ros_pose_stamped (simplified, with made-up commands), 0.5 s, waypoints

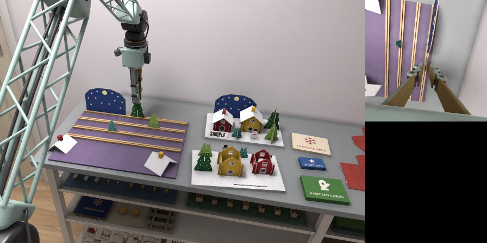R 925 -15 128, 0 0 -100, 100 3 0, 22. Camera -255 -398 857, 81 12 -57, 18 -98 5
pose: {position: {x: 0.9245, y: -0.0150, z: 0.1276}, orientation: {x: -0.697, y: -0.717, z: 0.001, w: 0.002}}
gripper: {position: 0.0220}

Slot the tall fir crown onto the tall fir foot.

pose: {position: {x: 0.9249, y: -0.0148, z: 0.1273}, orientation: {x: -0.697, y: -0.717, z: 0.000, w: 0.001}}
gripper: {position: 0.0000}
